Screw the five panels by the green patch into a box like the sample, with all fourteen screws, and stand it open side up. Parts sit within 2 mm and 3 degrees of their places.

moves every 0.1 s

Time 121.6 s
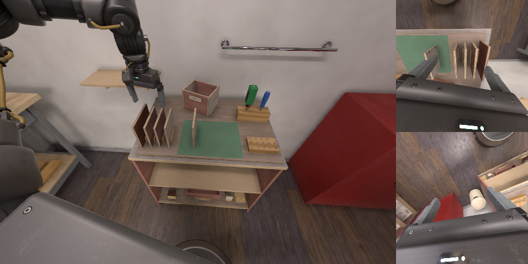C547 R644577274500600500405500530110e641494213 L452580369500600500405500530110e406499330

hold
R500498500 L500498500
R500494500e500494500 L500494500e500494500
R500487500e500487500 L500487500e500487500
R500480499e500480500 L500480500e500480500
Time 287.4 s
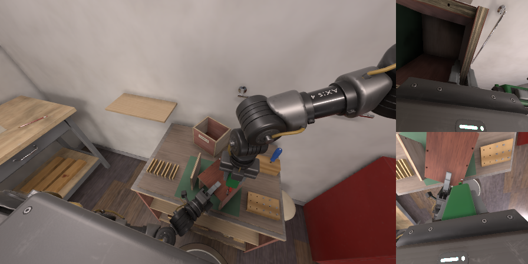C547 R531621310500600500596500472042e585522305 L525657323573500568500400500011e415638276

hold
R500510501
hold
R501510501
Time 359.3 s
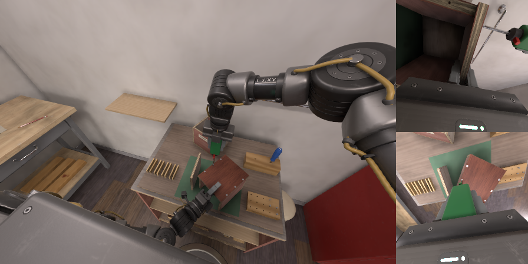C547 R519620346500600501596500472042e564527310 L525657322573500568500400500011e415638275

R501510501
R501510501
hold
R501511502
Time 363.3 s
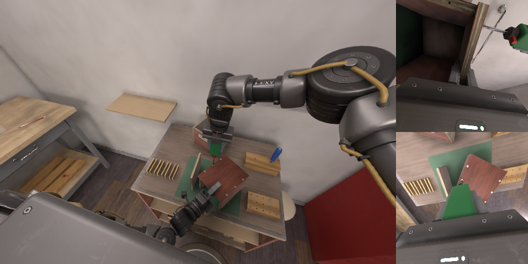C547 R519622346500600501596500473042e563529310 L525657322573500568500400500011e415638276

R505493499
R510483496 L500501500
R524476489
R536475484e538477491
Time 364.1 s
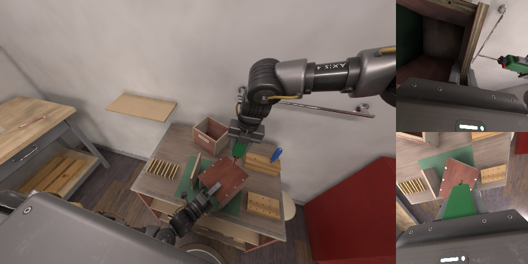C547 R542610335499600501596501471042e590517302 L525657322573500568500400500011e415638274

R554489477e551488475 L500500500
R554491477 L500498500
R555493476 L501493501
R554495475 L502486502500501501500
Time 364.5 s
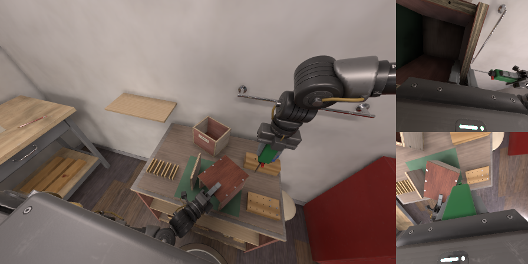C547 R564606325499600501596501471042e610513290 L525656321573501568501400500011e415638274

R553497476 L505480504498504503500
R551499477e539499467 L508477507498506504500
R542501481e530500472 L513478510496509506500
R530501486e521501479 L516480513495511508500
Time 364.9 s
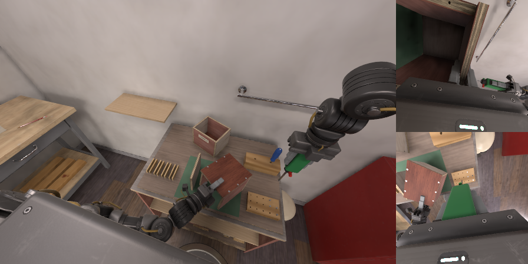C547 R585606317499600501596501471042e626513278 L528650324578513561511401508011e412635284

R516500492e511501488 L518482514494512510500
R506499497 L519483513495512511500
L520483512495511512500
L520484510496511512500
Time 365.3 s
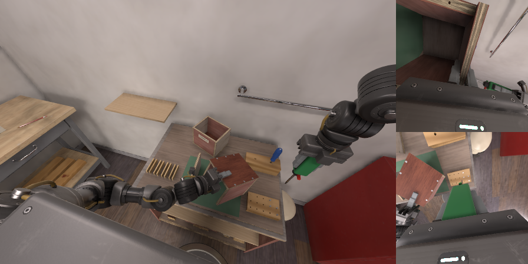C547 R589606314500600501596501471042e630513274 L536644328582535544531406516011e413625304

L521486509496510513500
L522488508496509514500
L522489508496506515500
L521491506496505515500
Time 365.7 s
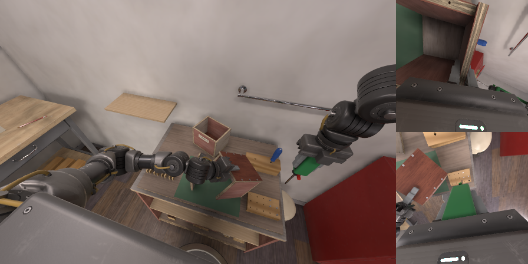C547 R589606315500600501596501471042e630513274 L544640332576557530554418519011e425609327

L519494505496503516500
L517496503496501517500e559461526
L515498502496499517500
L513501502496497517500
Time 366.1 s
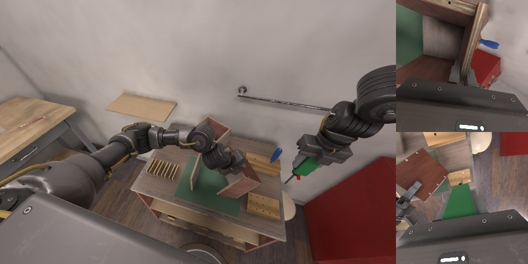C547 R589607315500600501596501471042e629513274 L550640334560577524573436524011e449594338

L510505501495494517500e555465507
L507506501494492516500e551459505
L504508501494491516500e547458502
L501510501494490516500e543462497
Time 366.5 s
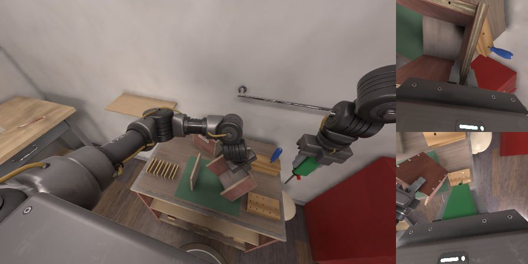C547 R589606315500600501596501471042e629513274 L553643335537591521583458536011e470578340

L498511502494489515500e539466494
L497511503494489514500e536471491
L495512503494489514500e534477488
L494513503493488513500e532482486
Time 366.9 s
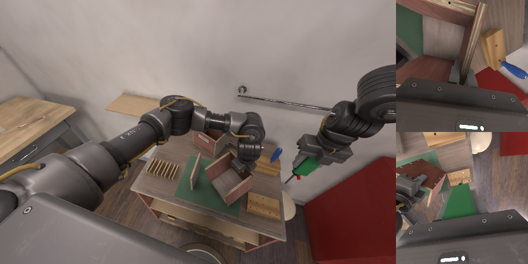C547 R589606315500600501596501471042e629513274 L553649336515598515582479553011e485567337

L492515503493488512500e529489485
L492515503493489511500e527494484
L494511502495492508500e522499486
L496505501497495505500
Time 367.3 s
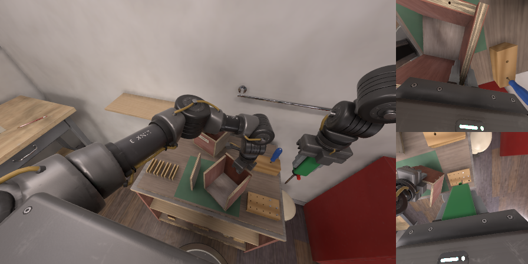C547 R589607315500600501596501471042e629513274 L550656338499600506575497567011e494565331

L497501500499498503500
hold
hold
hold
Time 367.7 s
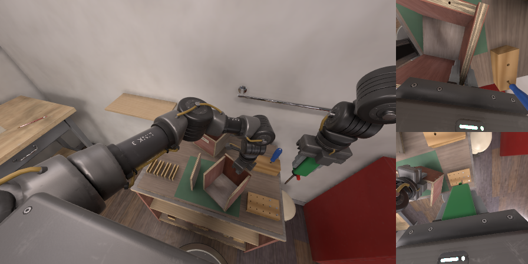C547 R589607315500600501596501471042e629514274 L550657338498600506573498568011e496566330

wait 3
R499498498
hold
hold
R499498499
hold
L499498498
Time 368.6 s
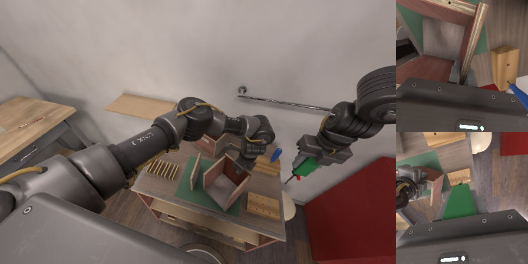C547 R589607314500600501596501471042e630513274 L550657338498600506573498568011e495566330

L499499499
L499500499499500502500
L499502500499499503500
L499504499499499503500
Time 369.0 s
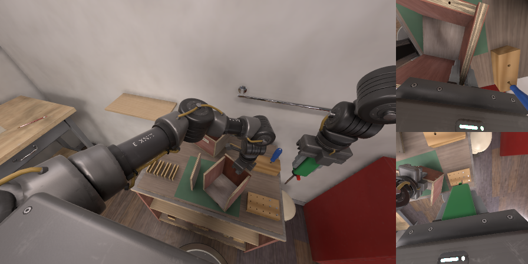C547 R589607314500600501596501471042e630513274 L550658338496600505573499568011e497567329

L499504499
L499504499499500502523
hold
L498501499
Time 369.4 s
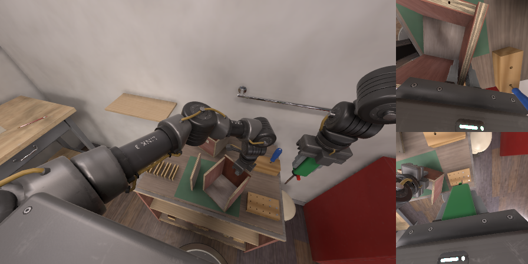C547 R589607314500600501596501471042e630513274 L550660338495600504573501569023e499568327

hold
hold
hold
hold
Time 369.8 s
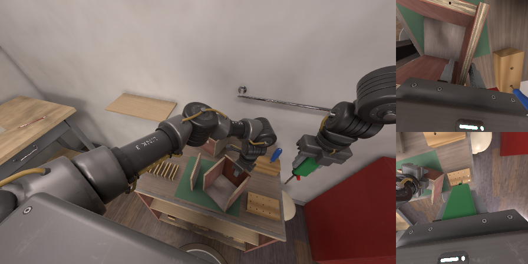C547 R589607314500600501596501471042e630513274 L550660338494600504573502569034e499568327

hold
L500497499
L500492499
L500482500e497483506
L499472500e498471508
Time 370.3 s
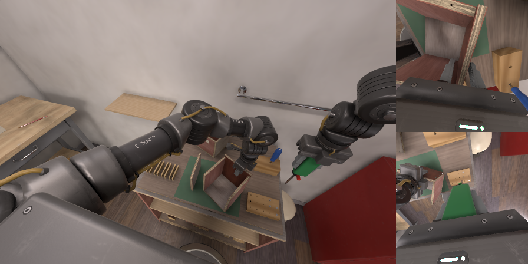C547 R589606314500600501596501471042e630513274 L550657338494600504573502569034e499565328

L497465501500498500500e497464509
L494465501500495500500e493462508
L488475502500490500500e490471510
L483486504500486499500e484480513
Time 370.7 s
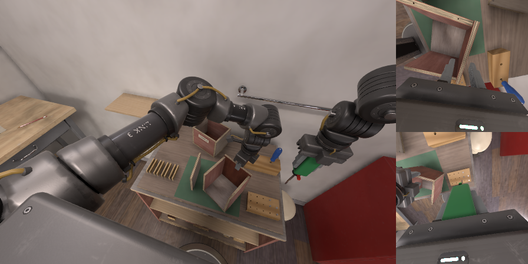C547 R589606314500600501596501471042e630513274 L547644339494600504568501574034e496551332

L480494505500482499500e481490514
L478497506500480499500e480490513
L478499505500480500500e482494512
L478498504500480500500
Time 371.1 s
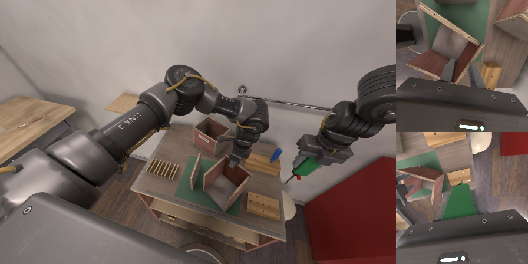C547 R589606314500600501596501471042e630513274 L539642341494600503546500589034e488547337

L479498504500480499500e478499512
L480498504500480499500e480494511
L480499505500480499500e481494509
L480499504500480500500
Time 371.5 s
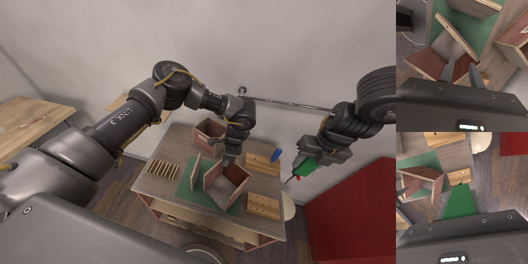C547 R589607314500600501596501471042e630513274 L531642343495600502519499598034e480545342

L480499503500480500500
L481499503500480499500
L481500504501480499500e479500509
R499498500 L482500504501481499500e484494505
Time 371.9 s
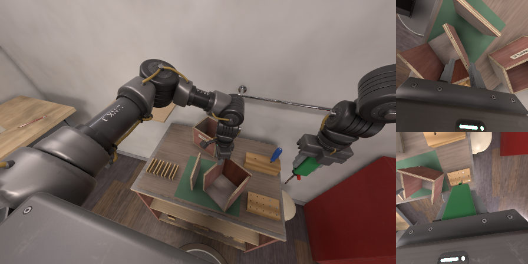C547 R589606314500600501596501471042e630513274 L523642345496600501491499600034e471546345

R497495501 L482500503500480500500e485493505
R494492502 L482501502500480500500
R486485505 L483501503500480499500
R479481508 L483503503500480499500
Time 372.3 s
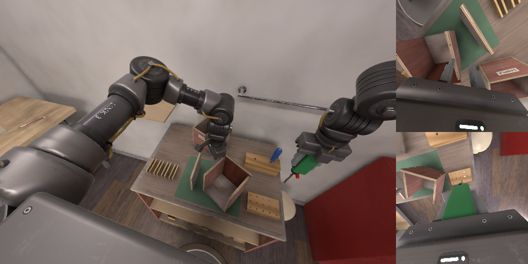C547 R586604315499600501596501471042e627511275 L516642346496600500463498593034e464546347

R480482508 L482504503500480499500
R486489506 L482504502501480499500
R493495502 L484505502501480499500
R499498500 L486506501500480500500
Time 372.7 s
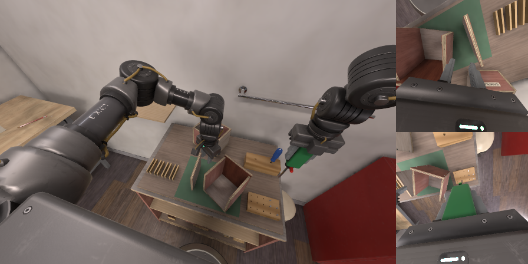C547 R581599318500600501596500471042e624508278 L510644347498600500438499579034e457549349

L486507501500480500500
L486508502500481499500e486506503
L485510502501480499500
L485510501501480499500
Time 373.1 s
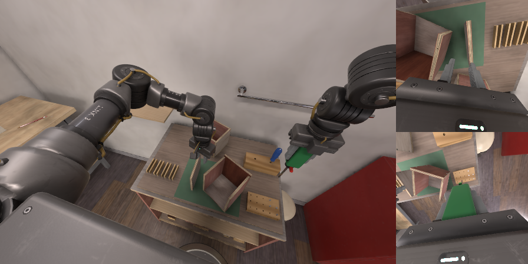C547 R581599318499600501596501471042e623508278 L503647348499600500419499558034e450552350

L486512500500480499500
L487513500500481499500
L490512500500484500500
L493509500500488500500
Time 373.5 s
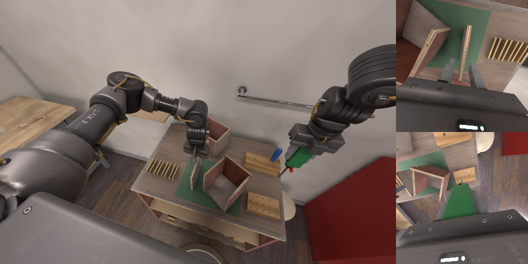C547 R581599318500600501596501471042e623508278 L498652348500600500406500535034e444557350

L496506500
hold
L499500500501500500500
hold
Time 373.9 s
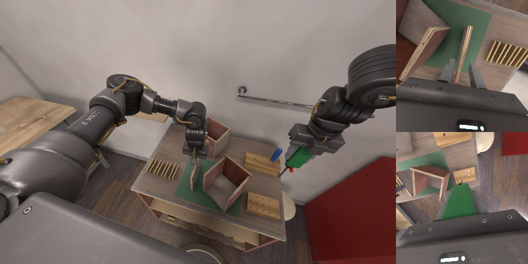C547 R581599318500600501596501471042e623508278 L497654348500600500404500530034e443558350

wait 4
R500499500
hold
hold
hold
R502505496 L500503499
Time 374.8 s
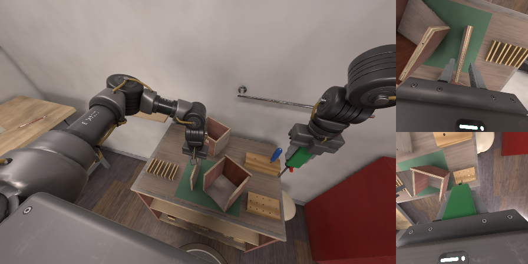C547 R581599318500600501596501471042e623508278 L497654348500600500404499530034e443558350

R505514491 L500507499
R509528485 L500517499
R512540481 L500525500
R512550481e514532501 L500531500
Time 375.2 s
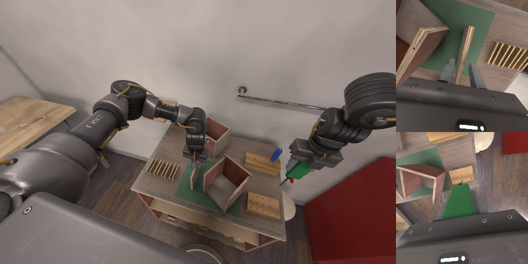C547 R585612312500600501596501471042e628516277 L497662348499600500405499530034e444563350

R510555484e511535505 L500530500e504518497
R506557489e507539508 L500524500e503514497
R504557492e505542509 L499516500500500499466e502509498
R503553494e502540508
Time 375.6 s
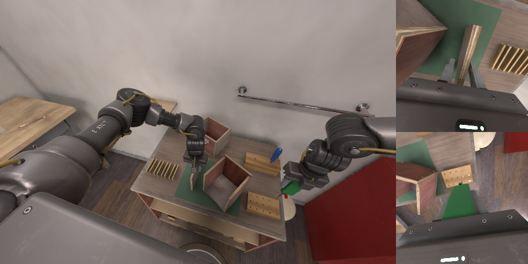C547 R587636308500600500596501471042e631531280 L497671348500600500404500530031e446569348

R503548495e501537506 L499502499
R501534497e498527505 L500500500
R500520498e498516503
R500507500e499507501
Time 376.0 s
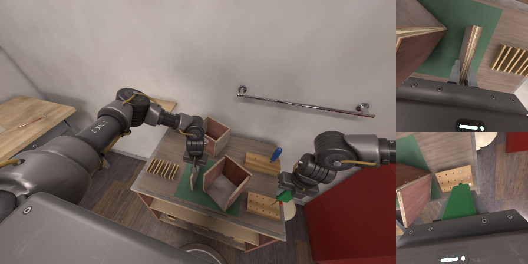C547 R588648307500600501596501471042e631542282 L497670348500600500404500529011e445569348

Re500501500
hold
hold
hold
L500497500
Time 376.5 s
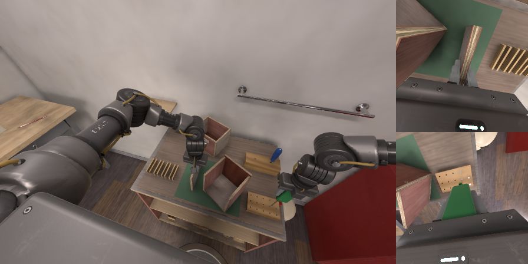C547 R588649307500600501596501471042e631543282 L497671348500600500404500530011e445569348

L500493500
L500481500
L500470499
L500465499
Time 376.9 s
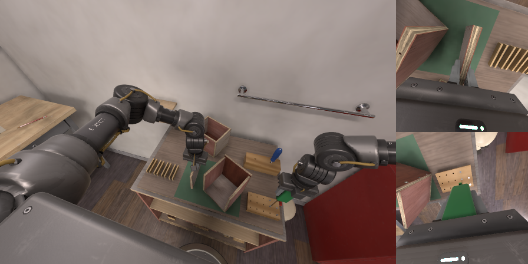C547 R588649307500600501596501471042e631543282 L497664348500600500404500530011e444565349

L500469499
L500479500
L500490500
hold
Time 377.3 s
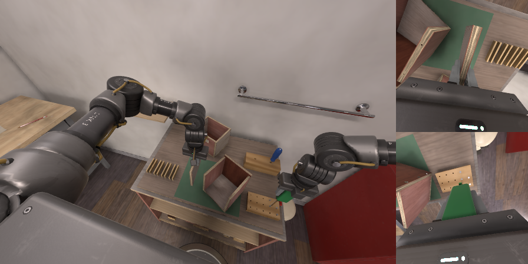C547 R588649307500600501596501471042e631543282 L497655348500600500404500530011e443559350

hold
hold
hold
R499501500 L499497499501502499500
